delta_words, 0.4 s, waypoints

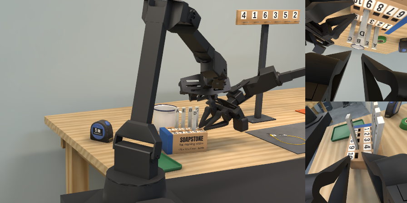R 174 427 1426, -72 55 -43, -52 0 85, 24. L 138 333 1418, -23 56 79, -96 0 -28, 22. Camera 498, 1 24 97, 100 -3 0

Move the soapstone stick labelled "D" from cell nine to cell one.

R right 0 tipaway 0 L right 3 down 11 near 11 tipnear 1
